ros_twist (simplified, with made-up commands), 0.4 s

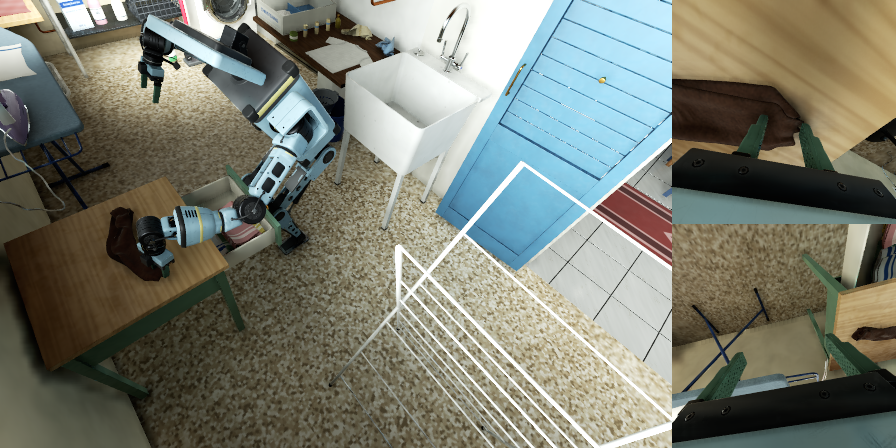R 406 -316 962, 41 0 -91, 0 100 0, 110. L 697 312 726, 18 1 -98, -32 95 -5, 45. Base. Camera 645 1052 1806, -43 -40 -81, -77 62 10

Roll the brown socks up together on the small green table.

right_twist: {linear: {x: 0.000, y: 0.000, z: 0.000}, angular: {x: 0.00, y: 0.00, z: 0.00}}
right_gripper: {position: 0.110}
left_twist: {linear: {x: 0.002, y: -0.002, z: -0.007}, angular: {x: 0.00, y: -0.01, z: 0.00}}
left_gripper: {position: 0.042}
cmd_vel: {linear: {x: 0.000, y: 0.000}, angular: {z: 0.000}}
